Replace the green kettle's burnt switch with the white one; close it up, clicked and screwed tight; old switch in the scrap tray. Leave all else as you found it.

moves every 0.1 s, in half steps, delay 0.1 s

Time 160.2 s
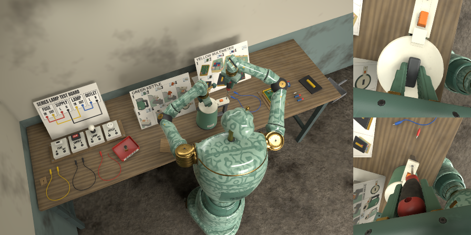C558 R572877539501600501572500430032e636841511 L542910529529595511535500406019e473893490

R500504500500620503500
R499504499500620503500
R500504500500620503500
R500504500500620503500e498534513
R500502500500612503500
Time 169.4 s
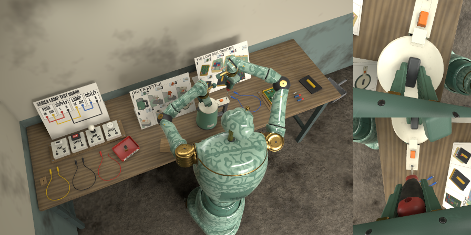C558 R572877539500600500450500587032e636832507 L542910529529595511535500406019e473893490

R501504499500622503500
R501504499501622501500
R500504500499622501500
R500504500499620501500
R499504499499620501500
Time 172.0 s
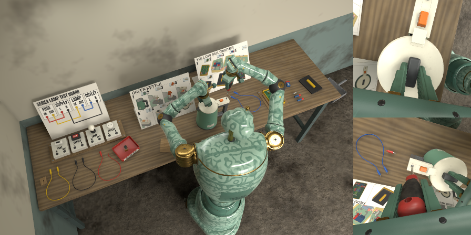C558 R573877539501600500434500425032e635847514 L542910529529595511535500406019e473893490

R499494499500410500500
R500498500500388500500
R500498500500384500500
R503498500500386500500e503488494
R500500500501386499500
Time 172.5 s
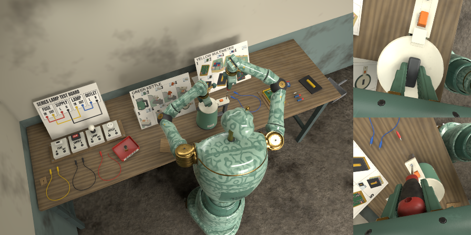C558 R572876539500600500517500402032e636843512 L542910529529595511535500406019e473893490

R500500500501384499500
R500498500500382500500
R500498500500382500500
R500498497500384500500
R500498497500384500500
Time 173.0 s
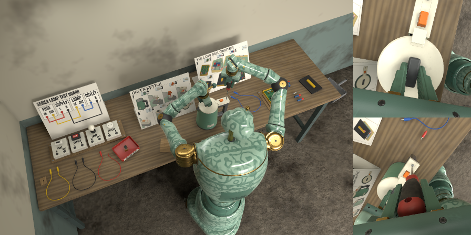C558 R572876539500600500596500471032e636839511 L542910529529595511535500406019e473893490

R500500500500384500500
R500500500500384500500
R500498500500384500500
R501498499500384500500
R500498497500384500500
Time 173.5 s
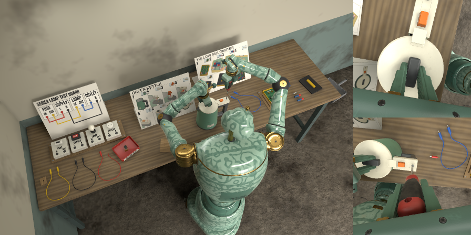C558 R572876539500600500569500572032e636835509 L542910529529595511535500406019e473893490

R500498497500384500500
R501498499501382499500
R501498499499384499500
R501500499499384499500
R500500500500384500500
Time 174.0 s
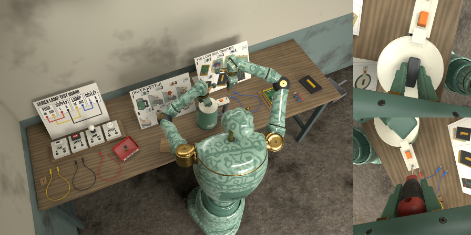C558 R572876539500600500467500594032e636833507 L542910529529595511535500406019e473893490

R501500499500392500500
R501504499500432500500
R500510500500484500500
R500510500500544500500
R499504499500592500500e502516509
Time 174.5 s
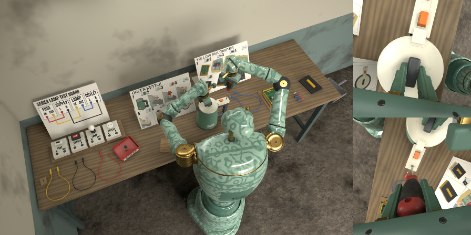C558 R572877539500600500422500562032e637832507 L542910529529595511535500406019e473893490

R499506499500614500500
R500506500499620501500
R500504500500622503500
R500504500500620503500
R500504500499620501500
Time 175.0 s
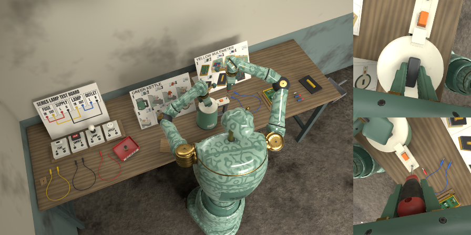C558 R572878539500600501514499599032e636835508 L542910529529595511535500406019e473893490

R499504499499620501500
R499504499501620501500
R500504497500622503500
R501504499500620503500
R500504500499620501500
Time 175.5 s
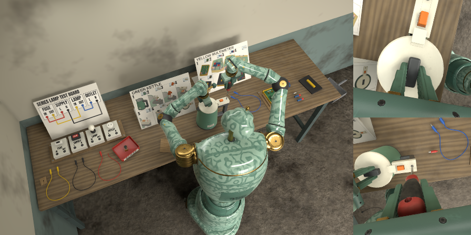C558 R572878539501600501595499532032e636837510 L542910529529595511535500406019e473893490

R500504500499622501500
R500504500500622503500
R501504499500620503500
R500504497500620503500
R499504499500620503500e502528511
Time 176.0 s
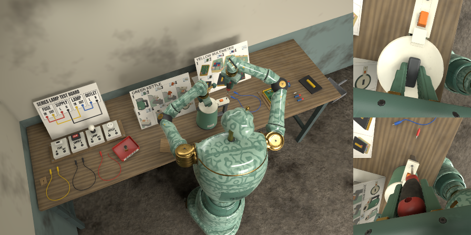C558 R572878539501600500571500430032e636840511 L542910529529595511535500406019e473893490

R499504499500620503500
R500504500500622503500
R500504500500622503500
R500504500500620503500
R499504499500612503500
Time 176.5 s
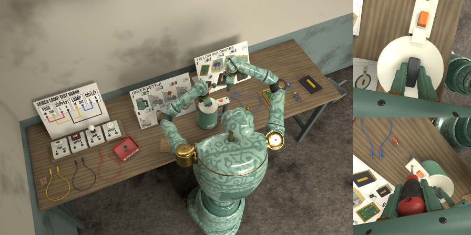C558 R572878539501600500481500402032e636845513 L542910529529595511535500406019e473893490

R499504499500572503500
R499504499500528503500
hold
R500504500
R500502500
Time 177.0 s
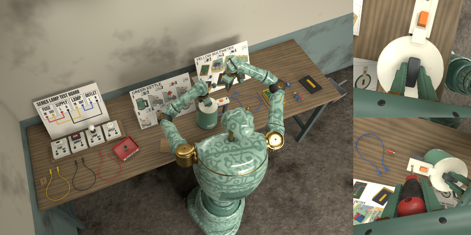C558 R572878539501600500434501425032e635847514 L542910529529595511535500406019e473893490

R500498500
R499492499500496503500
R499490499499458501500
R499494499500416500500
R500498500500396500500
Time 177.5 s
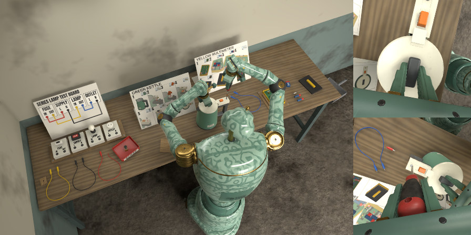C558 R572877539500600499452499412032e636846514 L542910529529595511535500406019e473893490

R500498500500392500500
R500498500500392500500
R500500500500392500500
R500498500500394500500
R500498500500394500500
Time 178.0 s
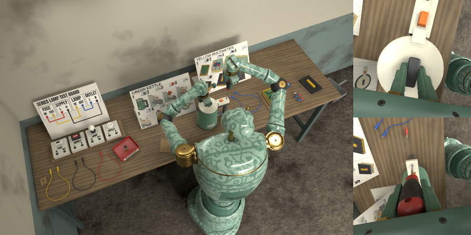C558 R572877539500600500550500413032e636841512 L542910529529595511535500406019e473893490

R501498499500392500500
R501500499500392500500e500494497
R499498499500392500500
R499498499500392500500
R501498499500392500500
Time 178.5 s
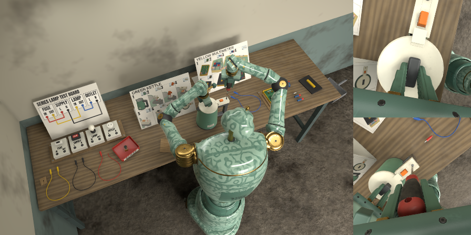C558 R572877539500600500600500497032e636838510 L542910529529595511535500406019e473893490

R501500499500392500500
R499498499500392500500
R499500499500400500500
R501504499500436500500
R501508499500486500500
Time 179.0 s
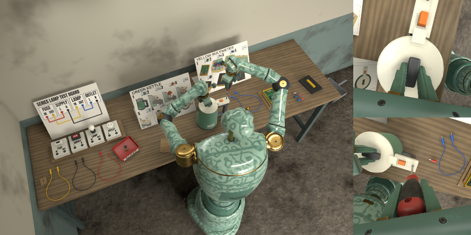C558 R572877539500600500560500580032e636835509 L542910529529595511535500406019e473893490

R500510500500546500500
R500510500500584500500
R500510500500564500500
hold
hold
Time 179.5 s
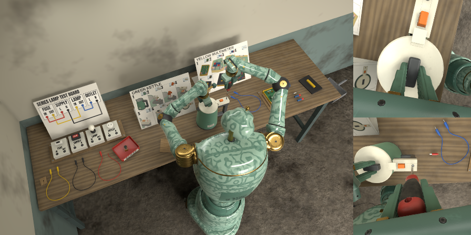C558 R572877539500600501585500552032e637836509 L542910529529595511535500406019e473893490

hold
R501510501499516499500
R501510501500530500500
R501510501500534500500
R501510501500534500500
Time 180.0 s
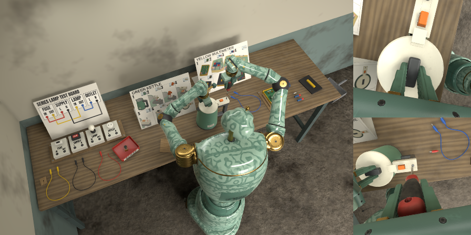C558 R572877539500600501592500540032e637836509 L542910529529595511535500406019e473893490

R500510500500534500500
R500510500500534500500
R501510501500534500500
R501510501500534500500
R501510501499534499500
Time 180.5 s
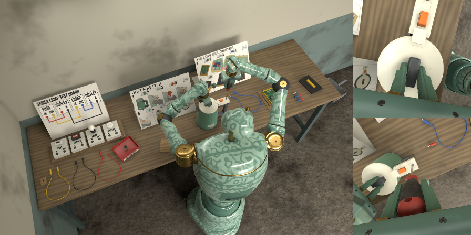C558 R572877539500600501599500511032e637837510 L542910529529595511535500407019e473893490

R501510501499536499500
R499506499499534501500
R500506500499534501500
R500506500499534501500
R499506499499534501500e500516508
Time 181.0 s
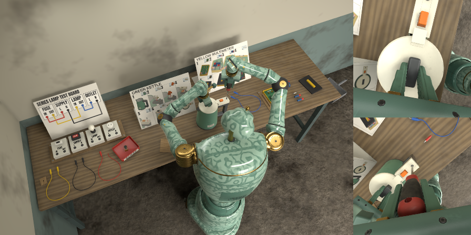C558 R572878539500600500598500483032e636838510 L542910529529595511535500406019e473893490

R499506499499534501500
R500506500499534501500
R500506500499534501500
R500506500499534501500
R500506497499534501500
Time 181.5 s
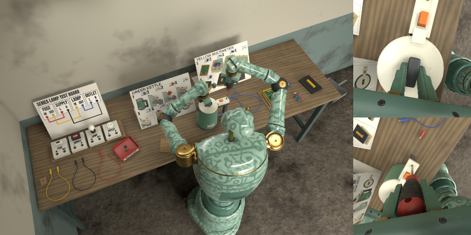C558 R572878539501600500587500451032e636840511 L542910529529595511535500406019e473893490

R500504497499534501500
R500504500499534501500
R500504500499536501500
R499504499500536500500
R499504499500534500500
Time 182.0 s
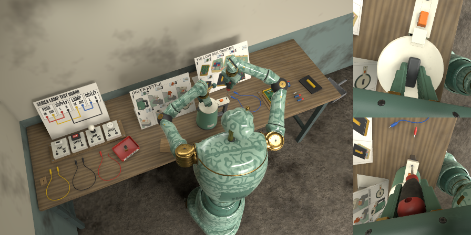C558 R572878540500600500570500429032e636841512 L542910529529595511535500406019e473893490

R500504500499526501500
R501504499499518501500
R501504499499514501500
R500504500499514501500
R499504499499514501500
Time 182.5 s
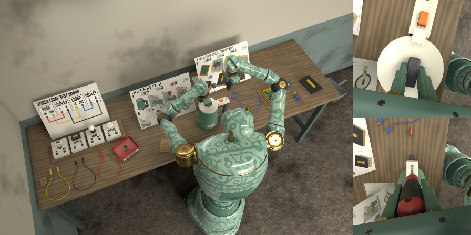C558 R572878539500600500555500416032e637842512 L542910529529595511535500406019e473893490

R499504499500514500500
R499504499500514500500
R500504500499514501500
R500504500499514501500
R501504499499514501500
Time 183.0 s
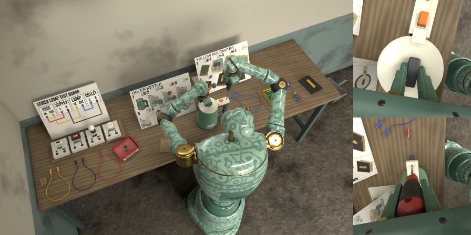C558 R572878539500600500546500411032e636842512 L542910529529595511535500406019e473893490

R500504497499514501500
R499504499499516501500
R499504499500524500500
R500504500499532501500
R500504500499534501500
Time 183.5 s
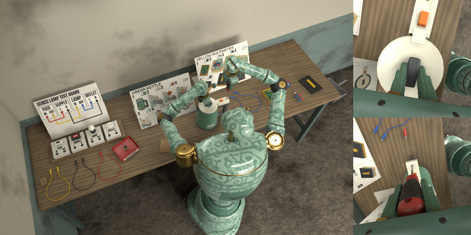C558 R572878539501600501531500405032e636842512 L542910529529595511535500406019e473893490

R501502499499534501500
R500502497499528501500
R499502499499520501500
R499502499500514500500
R499502499499514501500
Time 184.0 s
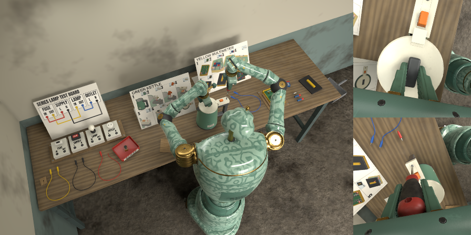C558 R572878539500600500510500400032e636843513 L542910529529595511535500406019e473893490

R501502499499514501500
R500502497499514501500
R499502499499522501500
R499502499499532501500
R499502499499536501500
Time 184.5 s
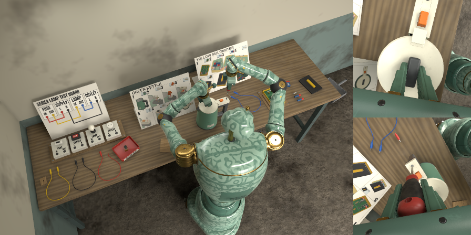C558 R572878539500600500495500400032e636844513 L542910529529595511535500406019e473893490

R500502497499536501500
R500502497499534501500
R500502497499536501500
R499502499499536501500
R499502499499534501500
